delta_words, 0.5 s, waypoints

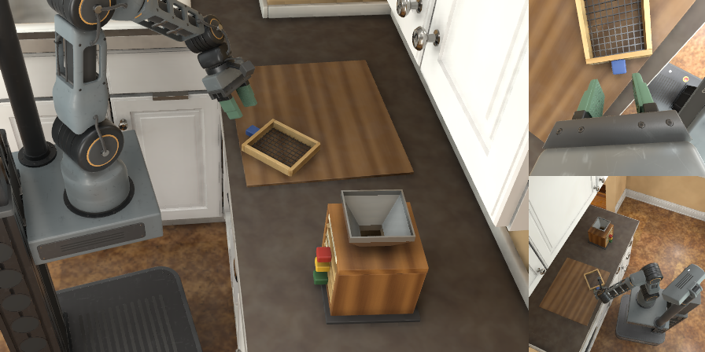R -21 971 1209, 46 83 -32, -58 1 -81, 46. Base. Camera 1043, 2 70 71, 100 -3 0

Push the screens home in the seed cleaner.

R right 18 down 38 near 16 cw 1 B500500500
